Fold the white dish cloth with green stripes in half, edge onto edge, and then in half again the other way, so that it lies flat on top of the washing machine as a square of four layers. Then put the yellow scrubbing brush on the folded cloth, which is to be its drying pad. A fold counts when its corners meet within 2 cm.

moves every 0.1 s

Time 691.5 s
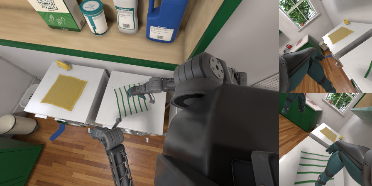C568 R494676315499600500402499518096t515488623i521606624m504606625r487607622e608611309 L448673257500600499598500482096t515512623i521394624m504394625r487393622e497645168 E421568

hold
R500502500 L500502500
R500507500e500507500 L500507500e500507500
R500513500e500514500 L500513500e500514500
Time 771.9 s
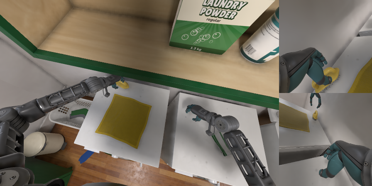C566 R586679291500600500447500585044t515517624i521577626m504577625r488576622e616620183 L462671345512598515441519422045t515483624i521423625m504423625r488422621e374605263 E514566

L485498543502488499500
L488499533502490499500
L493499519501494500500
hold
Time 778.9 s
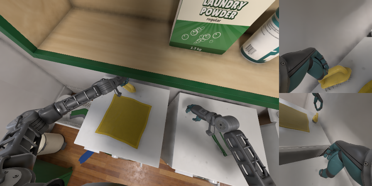C566 R586679291500600500447500585044t515517624i521577626m504577625r488576622e616620183 L473673345510598518454521414000t516455619i521445623m504444623r488441620e385617263 E514566

L506491465499487500500
L504498481m500495502
L501500496500498500500
hold
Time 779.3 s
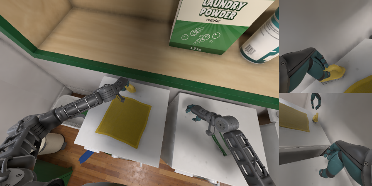C566 R586679291500600500447500585044t515517624i521577626m504577625r488576622e616620183 L475672337508598519463520409015t515468625i521438625m504438625r487437621e384620258 E514566

hold
L500501507500504500500t500502500i500499500m500499500r500499500
L499502516500508500500t500513500i500487500m500487500r500489500
L498503524500511500500t500515500i500485500m500485500r501488500
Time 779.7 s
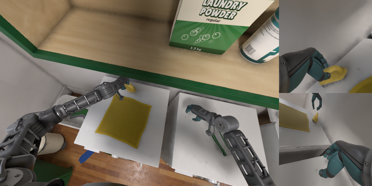C566 R586679291500600500447500585044t515517624i521577626m504577625r488576622e616620183 L474673342509598518456520412028t515474625i521431626m504432625r487432621e384619260 E514566

L498505526500512500500r500488500
L499509526501512500500r500493500
L499513523501511500500
L499519515
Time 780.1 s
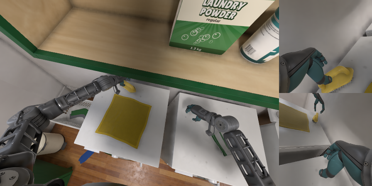C566 R586679291500600500447500585044t515517624i521577626m504577625r488576622e616620183 L474677352512598517442521421045t515483625i521423626m504423625r487422621e386615267 E514566

L500522507500502500500
L501521501
L501516501
L500509501
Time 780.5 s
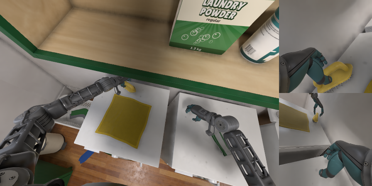C566 R586679291500600500447500585044t515517624i521577626m504577625r488576622e616620183 L474685353512598516442520421045t515483625i521423626m504423625r487422621e389617268 E514566

hold
hold
hold
Lt500485500i500512500m500512500r500511500
hold
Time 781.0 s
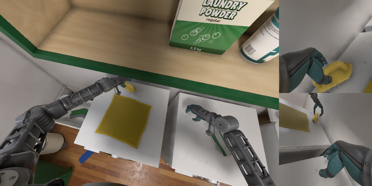C566 R586679291500600500447500585044t515517624i521577626m504577625r488576622e616620183 L474686353512598516442520421041t515481625i521425626m504425626r487424621e390618268 E514566

Lt500490500i500513500m500512500r500512500
Lt500500499r500505500
Lt500493498i500504499m500501499r500506500
Lt501480494i500507497m500502498
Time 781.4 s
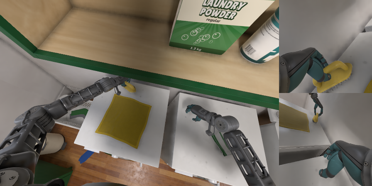C566 R586679291500600500447500585044t515517624i521577626m504577625r488576622e616620183 L474685353512598517442520421024t515474625i521435626m504435626r487436621e390618268 E514566

Lt503470489i499511495m500504497r500503500
Lt503470489i499514495m500506498r501504499
Li499516495m500507498r501505498
Lt501473490i500517495r501506498
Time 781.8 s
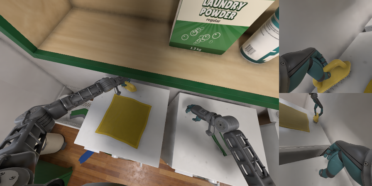C566 R586679291500600500447500585044t515517624i521577626m504577625r488576622e616620183 L474686353512598517442520421021t517470624i520433625m504435625r487436622e390618268 E514566

Lr500505498
hold
hold
L499489498t499474490r501504499
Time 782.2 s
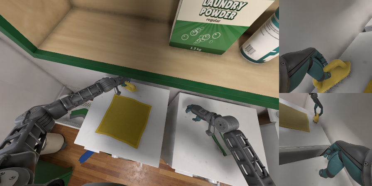C566 R586679291500600500447500585044t515517624i521577626m504577625r488576622e616620183 L474686353512598517442520421021t517470624i521434625m504435625r487437621e390618268 E514566

L499478494500499500500
L500471484500495500500
L503471471500490500500
L505481461500485500500e491510478
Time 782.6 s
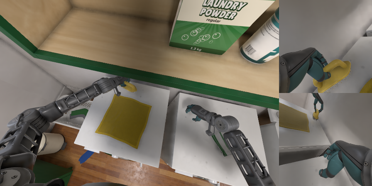C566 R586679291500600500447500585044t515517624i521577626m504577625r488576622e616620183 L474675346511598518448521417021t517470624i521434625m504435625r488436622e385617264 E514566

L507492456500482500500
L508497455499481499500
L508498455499480499500t499475490i499515495
L507498456500480500500
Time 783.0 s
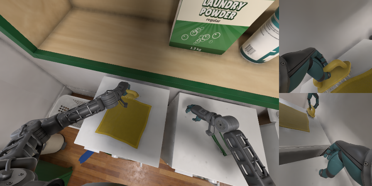C566 R586679291500600500447500585044t515517624i521577626m504577625r488576622e616620183 L477672330507598519469521407021t517470624i521434625m504435625r488436622e386625253 E514566

L507498457500481501500e515522479
L507499462500484501500
L506499470500488500500t499474490i500516495
L504500482499493500500
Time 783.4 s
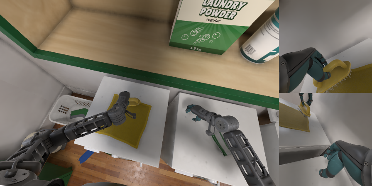C566 R586679291500600500447500585044t515517624i521577626m504577625r488576622e616620183 L479671312502598522496522402021t516470624i521434625m504435625r488436622e392633245 E514566

hold
hold
hold
hold
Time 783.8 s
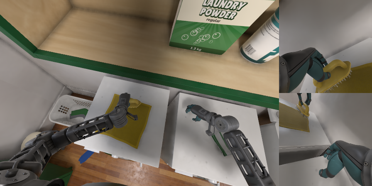C566 R586679291500600500447500585044t515517624i521577626m504577625r488576622e616620183 L480671310501598521498521402021t516470624i521434625m504435625r488436622e393634244 E514566

B501497501
B501491502
B500484504
B499477506
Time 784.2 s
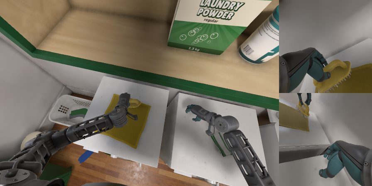C566 R586679291500600501447500585044t515517624i521577626m504577625r488576622e617620183 L480671311501598521498521402021t516470624i521434625m504435625r488436622e394634243 E514566

L501500499 B499471508
Lt498474490m501507497r500505498 B500465510
B500459511
B499454512
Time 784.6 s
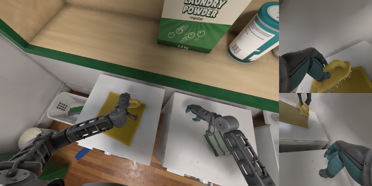C566 R586679291500600500447500585044t515517624i521577626m504577625r488576622e618620183 L480671310501598521498521402021t516470624i521434625m504435625r487436621e395634243 E514566

B498449514
B497444515
B497439516
B496436517
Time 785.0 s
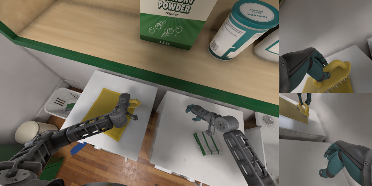C566 R586679290500600500447500585044t515517624i521577626m504577625r488576622e616620183 L480671310501598521498521402021t516470624i521434625m504435625r487436621e393634244 E514566

B495433519
B494430519
B492428519
B491427520
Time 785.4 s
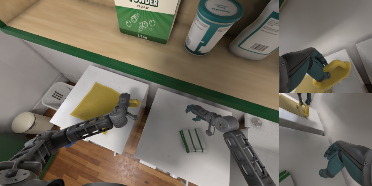C566 R586679291500600500447500585044t515517624i521577626m504577625r488576622e616620183 L480671310501598521498521402021t516470624i521434625m504435625r487436621e393634244 E514566

B490426520
B489426520
B488426520
B487427520
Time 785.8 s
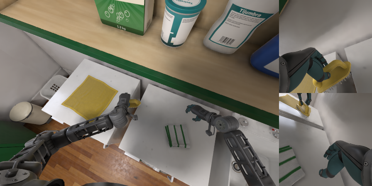C566 R586679291500600500447500585044t515517624i521577626m504577625r488576622e616620183 L480671310501598521498521402021t516470624i521434625m504435625r487436621e393634244 E514566

B486429519
B486432519
B485435518
B485438517
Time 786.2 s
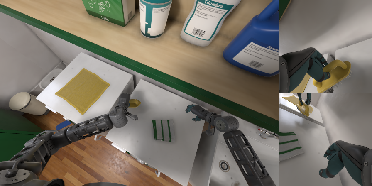C566 R586679291500600500447500585044t515517624i521577626m504577625r488576622e616620183 L480671310501598521498521402021t516470624i521434625m504435625r487436621e393634244 E514566

B486442516
B486446515
B486451514
B487456512
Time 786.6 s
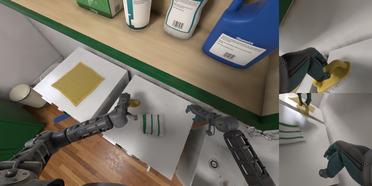C566 R586679291500600500447500585044t515517624i521577626m504577625r488576622e616620183 L480671310501598521498521402021t516470624i521434625m504435625r487436621e393634244 E514566

B488462511
B490468509
B492474508
B494480506
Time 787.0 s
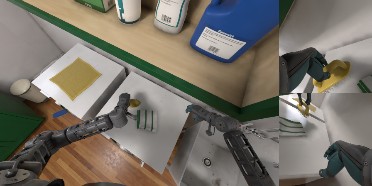C566 R586679290500600500447500585044t515517624i521577626m504577625r488576622e617620183 L480672310501598521498521402021t516470624i521434625m504435625r487436621e394634243 E514566

B495486504
Lt497474491m500506498r501506498 B497492502
hold
hold
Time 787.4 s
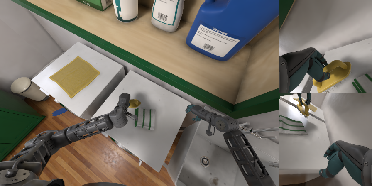C566 R586679290500600500447500585044t515517624i521577626m504577625r488576622e616620183 L480672310501598521498521402021t514471624i521435625m504435625r487436621e393634244 E514566

hold
Lt499475491i500513496
Lt499476491i500512496m501505498r501506498
Lt499477492m501505499
